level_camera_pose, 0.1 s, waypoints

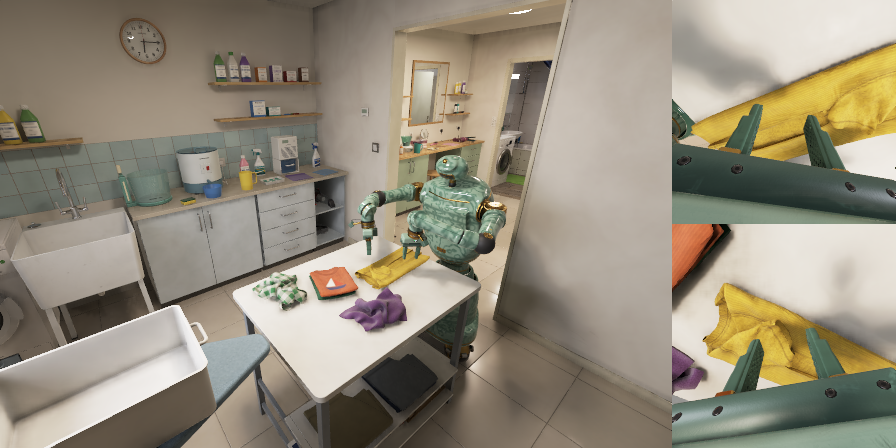R 154 735 1364, 6 99 -14, 13 13 98, 50. L 346 737 1302, -5 99 15, -99 -4 -10, 49. Base. Camera 1637, -1 40 92, 100 2 0
R539684591506599486513513598050 L586684576495599515401496490049 B500500500

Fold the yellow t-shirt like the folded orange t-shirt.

R540685590514597482540511591050 L579684568489597522405496470049
